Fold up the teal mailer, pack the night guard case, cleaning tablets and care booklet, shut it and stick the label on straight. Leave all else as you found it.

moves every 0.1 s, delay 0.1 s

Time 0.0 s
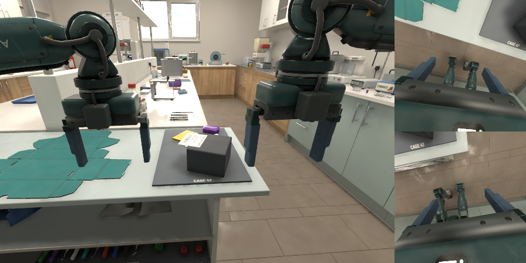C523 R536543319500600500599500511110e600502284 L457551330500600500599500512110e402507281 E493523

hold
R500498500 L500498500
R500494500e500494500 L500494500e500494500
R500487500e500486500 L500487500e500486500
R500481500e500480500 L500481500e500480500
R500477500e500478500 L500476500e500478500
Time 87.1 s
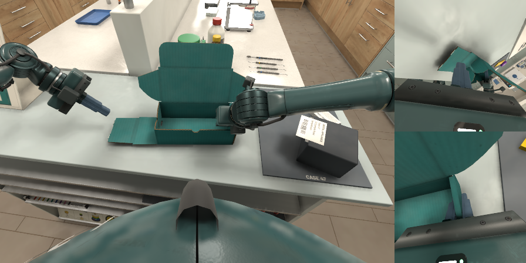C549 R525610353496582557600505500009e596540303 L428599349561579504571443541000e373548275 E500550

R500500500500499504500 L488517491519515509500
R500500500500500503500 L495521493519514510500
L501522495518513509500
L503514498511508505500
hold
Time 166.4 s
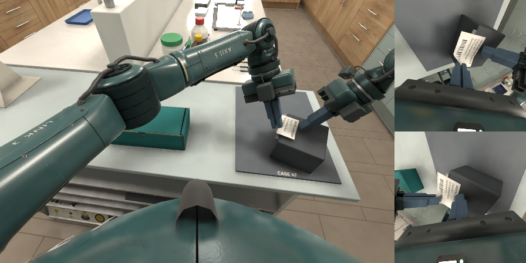C549 R568592331448586501586552501000e627556264 L549590331535582455581449471002e472547309 E500550

L502495501498500499500
hold
L502502503
hold
hold
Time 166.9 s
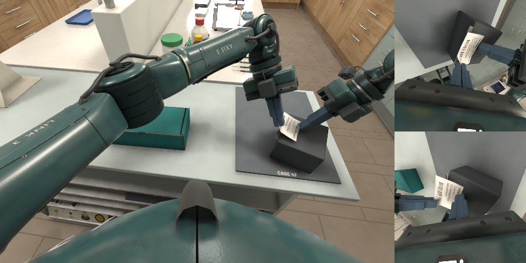C549 R568592332448586501586552501000e627557264 L550588330536581453580448472000e473547309 E500550

L501502503
hold
R498518500 L497492504
R498500500 L490474506
R499482499 L479467508500498501500
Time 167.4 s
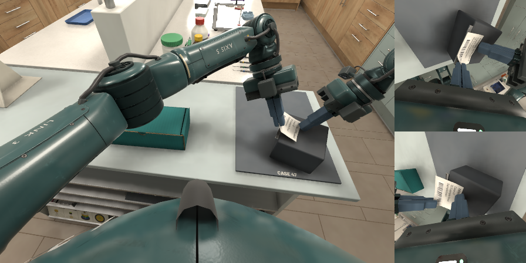C549 R568592331449586500586551500000e626556264 L549585330536581453581448472000e470544310 E500550

R502463498 L468474507501493502500
R510459492501500499540 L463485507501486503500
R520468486500500500540 L464494508501479505500
R522482486500500500540 L467498508501474507500
R512493492500500500535 L468498507501473507500
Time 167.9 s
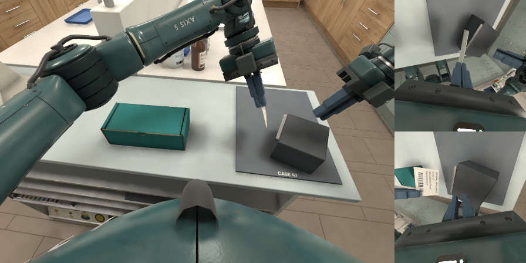C549 R572577328450587500587550500015e628551262 L534575334540583462587452487000e450543315 E500550

L467498507501473507500
L466499508501473507500
L467499507501473507500
L468500507501473507500
L467501507501473507500
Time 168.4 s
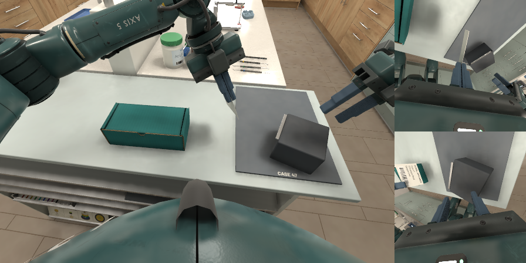C549 R575575326450587500587550500050e629549259 L516573338543589486588463531000e427540314 E500550

L467502508501473507500
L467503508501473507500
L467503508501472507500
L468504508501472507500
L467504508501473508500
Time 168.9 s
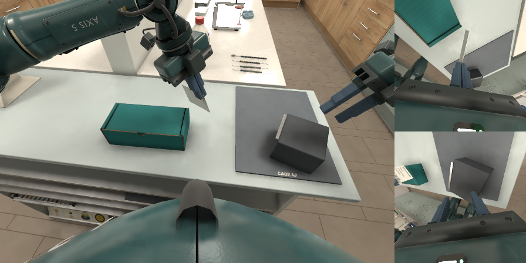C549 R575575326450587500587550500050e629549259 L498574342533594507566472570000e412536310 E500550

L467504508501473508500
L467504507502473507500
L468504508502473507500
L467504508501473507500
L475502506501479506500
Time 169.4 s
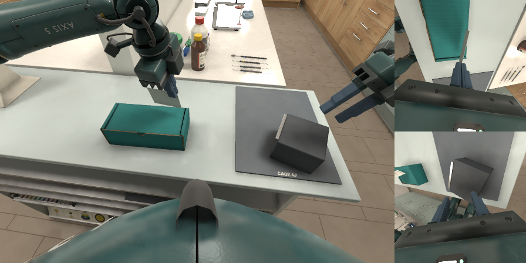C549 R575576326450587500587550500050e629549259 L481576346512597522527476593000e405532306 E500550

L488501503501489503500
hold
L500501500
hold
hold
hold
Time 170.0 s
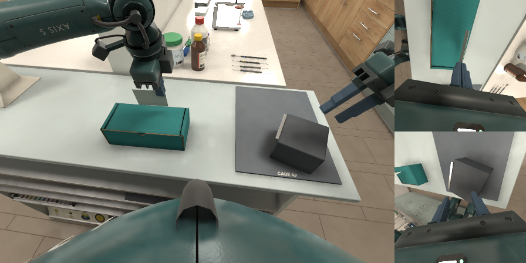C549 R575576326450587500587550500050e629549259 L474577347502597524510476596000e404531306 E500550

L500501499
hold
L500500499
hold
hold
L499513499507500499500
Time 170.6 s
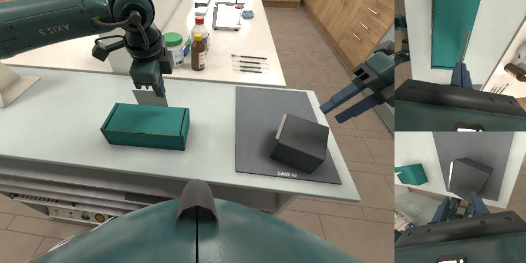C549 R575576326450587500587550500050e629549259 L474577347503597524510476596000e404531305 E500550

L498524497513500499500
L498523492507500499500
L499515490497500500500
R501500500 L499513491488500501500
L499511492483500502500e509499505
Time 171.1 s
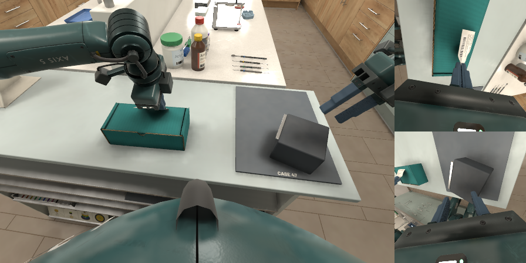C549 R575576326450587500587550500050e629549259 L473586344503595530510470595000e400535304 E500550

Re500499500 L499510493481500502500
L500509494482500502500
L500511496487500501500
L500513498492500501500
L500515499
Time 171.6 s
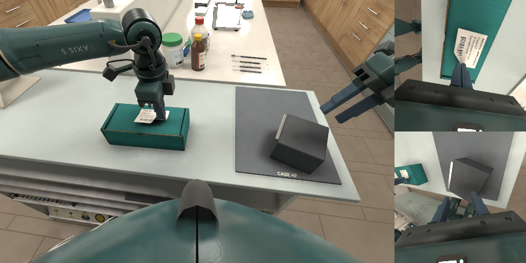C549 R575576326450587500587550500050e629549259 L473592341500600502510498599000e405536307 E500550

L500515500
L500514500
hold
hold
hold
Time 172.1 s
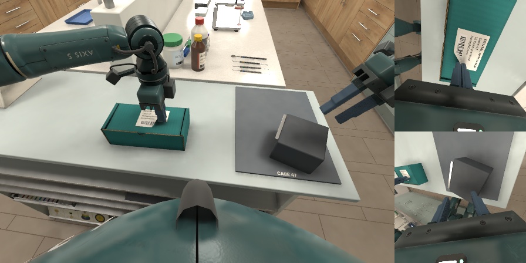C549 R575576326450587500587550500050e629549259 L473594341500600501510499599000e406538308 E500550

L499505500
L499499500499500500518
L499498500
hold
hold
